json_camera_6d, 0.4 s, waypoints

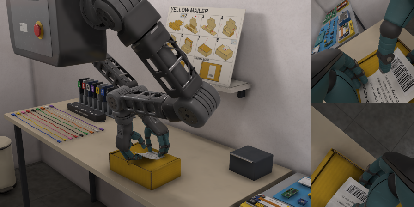R -54 171 1416, 52 49 69, -48 85 -24, 25, tips 15 27 125, 23 67 125, 7 66 125, -10 40 66. L 3 179 1473, 2 96 29, -75 -18 64, 38, tips 15 -20 124, 24 -73 125, 6 -72 125, -10 -40 66. Base. Camera 1440, -1 -96 -29
{"right": {"position": [-0.054, 0.171, 1.416], "rotation": [0.705, 0.205, -0.679, -0.477, 0.846, -0.240], "gripper": 0.025, "thumb": [0.015, 0.027, 0.125], "index": [0.023, 0.067, 0.125], "middle": [0.007, 0.066, 0.125], "ring": [-0.010, 0.040, 0.066]}, "left": {"position": [0.003, 0.179, 1.473], "rotation": [-0.659, 0.227, -0.717, -0.752, -0.178, 0.635], "gripper": 0.038, "thumb": [0.015, -0.020, 0.124], "index": [0.024, -0.073, 0.125], "middle": [0.006, -0.072, 0.125], "ring": [-0.010, -0.040, 0.066]}, "base": [0.000, 0.000, 0.000]}

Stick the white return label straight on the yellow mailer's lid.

{"right": {"position": [-0.052, 0.168, 1.417], "rotation": [0.705, 0.206, -0.679, -0.477, 0.846, -0.240], "gripper": 0.024, "thumb": [0.015, 0.028, 0.125], "index": [0.024, 0.066, 0.125], "middle": [0.006, 0.067, 0.125], "ring": [-0.010, 0.040, 0.066]}, "left": {"position": [0.001, 0.183, 1.474], "rotation": [-0.659, 0.225, -0.718, -0.752, -0.179, 0.635], "gripper": 0.039, "thumb": [0.015, -0.021, 0.124], "index": [0.024, -0.073, 0.125], "middle": [0.006, -0.077, 0.127], "ring": [-0.010, -0.040, 0.066]}, "base": [0.000, 0.000, 0.000]}
